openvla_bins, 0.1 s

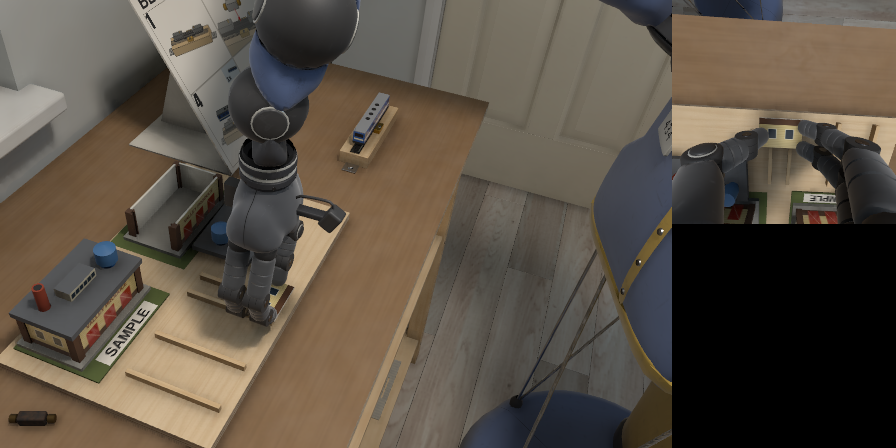R -84 80 812, -8 74 67, -37 60 -71, 36, tips 0 -32 177, 15 27 178, -15 27 178. Camera 667, 6 -74 -67

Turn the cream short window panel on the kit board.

128 130 130 128 128 128 37 128 128 128 128 128 128 128 128 128
